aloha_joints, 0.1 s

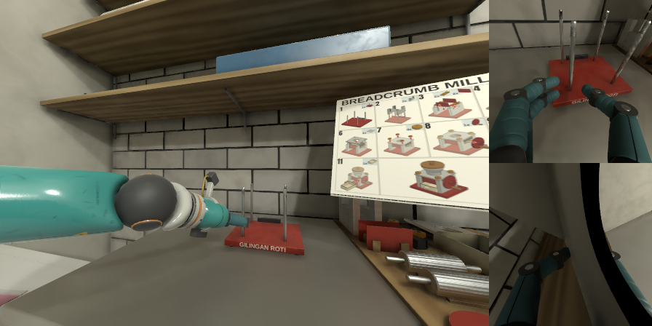R joints -28 76 56 62 -1 84 49, 284 -648 375, 73 62 29, -65 51 56, 0, tips 0 -7 144, 12 5 145, -12 9 146. L joints 79 29 -74 88 -159 30 -30, 588 -146 78, 62 -69 -37, -75 -66 -1, 34, tips 0 26 145, 12 -25 146, -12 -25 146. Torso joints 482. Base. Head -20 -1. Camera 192 -30 212, 94 -34 2, -34 -94 0
[1.374, 0.511, -1.290, 1.538, -2.780, 0.520, -0.521, 0.27, 0.000, 0.026, 0.145, 0.012, -0.025, 0.146, -0.012, -0.025, 0.146, -0.491, 1.330, 0.978, 1.073, -0.026, 1.467, 0.849, 0.00, 0.000, -0.007, 0.144, 0.012, 0.005, 0.145, -0.012, 0.009, 0.146, 0.482, 0.000, 0.000, 0.000, -0.349, -0.023]

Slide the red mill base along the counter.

[1.377, 0.428, -1.276, 1.405, -2.748, 0.475, -0.585, 0.27, 0.000, 0.026, 0.145, 0.012, -0.025, 0.146, -0.012, -0.025, 0.146, -0.488, 1.326, 0.980, 1.079, -0.020, 1.462, 0.851, 0.00, 0.000, 0.018, 0.129, 0.012, -0.014, 0.135, -0.012, -0.021, 0.127, 0.481, 0.000, 0.000, 0.000, -0.349, -0.023]
